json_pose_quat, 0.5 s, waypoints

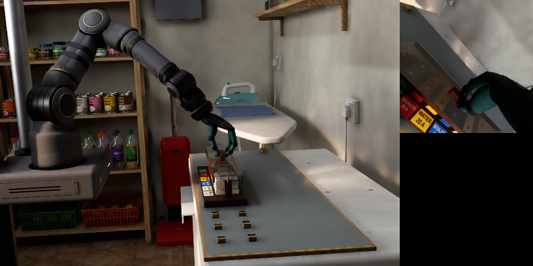R 504 2 109, -2 -2 -100, 100 -2 -2, 10, tips 12 28 104, 20 50 105, 5 50 105. Base. Camera 387 -1245 399, 5 98 -18, 100 -5 -4
{"arm": {"position": [0.504, 0.002, 0.109], "rotation": [0.001, 0.714, 0.700, -0.016], "gripper": 0.010, "thumb": [0.012, 0.028, 0.104], "index": [0.020, 0.050, 0.105], "middle": [0.005, 0.050, 0.105]}, "base": [0.000, 0.000, 0.000]}

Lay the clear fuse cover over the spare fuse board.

{"arm": {"position": [0.503, 0.003, 0.106], "rotation": [0.004, 0.711, 0.704, -0.013], "gripper": 0.000, "thumb": [0.013, 0.038, 0.101], "index": [0.019, 0.044, 0.103], "middle": [0.004, 0.044, 0.103]}}
